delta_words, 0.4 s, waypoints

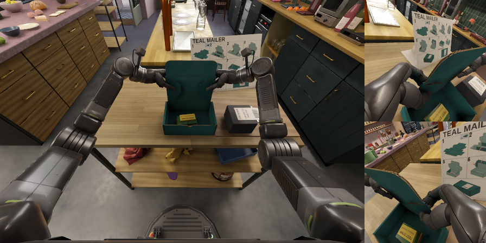R 114 383 515, -76 59 -28, -28 10 96, 4, tips 15 39 122, 23 59 124, 6 58 123, -10 42 58, -22 41 53. L -38 382 517, 76 59 -29, -29 -10 -95, 4, tips 15 -38 123, 23 -58 125, 6 -57 124, -10 -43 57, -22 -41 52. Base. Head 0 49. Camera 1399, 0 77 64, 100 0 0

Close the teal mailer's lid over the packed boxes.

R left 8 down 8 near 22 tipaway 13 ccw 1 close 4t498522491i499488496m500489495r500501499l501501498 L left 10 down 9 near 21 tipaway 13 cw 1 close 4t499477490i498512495m500513494r499500499l500500500 B500500500 E501500
